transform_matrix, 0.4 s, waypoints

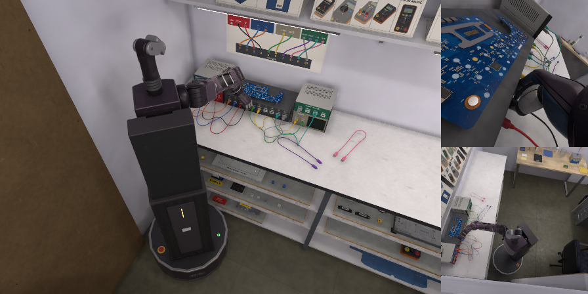R 422 -513 850, 13 -6 -99, -67 -74 -4, 10, tips 11 30 104, 17 52 106, 4 54 105, -11 52 103, -25 53 93. Base. Camera -932 -39 2125, 64 -14 -76, -25 -97 -3
matrix: 0.731 -0.670 0.129 0.422 -0.668 -0.742 -0.061 -0.513 0.137 -0.041 -0.990 0.850; gripper: 0.010; thumb: 0.011 0.030 0.104; index: 0.017 0.052 0.106; middle: 0.004 0.054 0.105; ring: -0.011 0.052 0.103; little: -0.025 0.053 0.093
base: 0.000 0.000 0.000

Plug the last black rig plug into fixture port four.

matrix: 0.733 -0.670 0.118 0.415 -0.669 -0.741 -0.056 -0.508 0.125 -0.038 -0.991 0.863; gripper: 0.042; thumb: 0.013 0.013 0.104; index: 0.018 0.065 0.105; middle: 0.004 0.067 0.105; ring: -0.010 0.066 0.102; little: -0.023 0.067 0.092
